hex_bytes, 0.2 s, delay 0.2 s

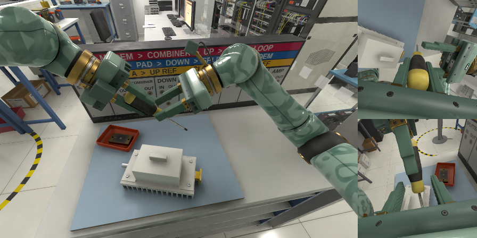R -47 235 282, -87 47 -15, -15 2 99, 52. L -82 221 275, 70 71 11, 70 -71 12, 29. Base. Head -7 44. Camera 493, 0 70 72, 100 0 0

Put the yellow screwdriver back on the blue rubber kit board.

80080080080080080085E800800800800800800FFF800800800800800
